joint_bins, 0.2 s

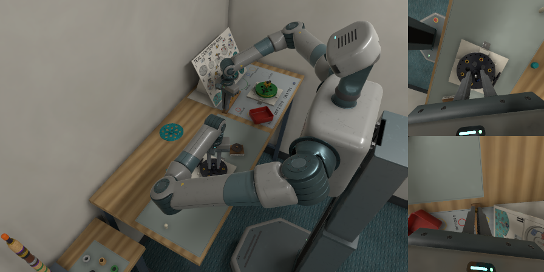R joints 82 54 -108 96 -98 66 -31, 589 -382 37, 0 0 -100, 97 -25 0, 7. L joints 62 21 -85 116 64 -97 33, 450 22 60, 0 0 -100, 86 50 0, 27. Torso joints 835. Base. Camera 85 754 1139, 33 -59 -73, -87 -49 -1

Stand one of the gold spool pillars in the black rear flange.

138 125 130 149 128 140 132 0 144 134 134 139 148 123 134 54 128 128 128 128
